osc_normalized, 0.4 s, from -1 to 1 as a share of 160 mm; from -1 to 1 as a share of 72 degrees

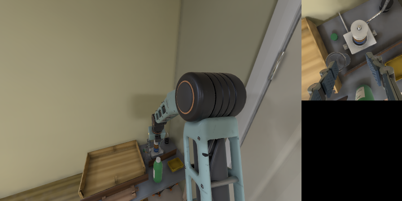R 539 12 186, 33 1 -94, 2 -100 0, 61. Base. Camera 11 120 740, 91 -14 -38, -15 -99 0

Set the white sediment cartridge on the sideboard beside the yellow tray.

[0.343, -0.172, -0.077, -0.001, 0.003, -0.032, 0.20, 0.000, 0.000, 0.000]
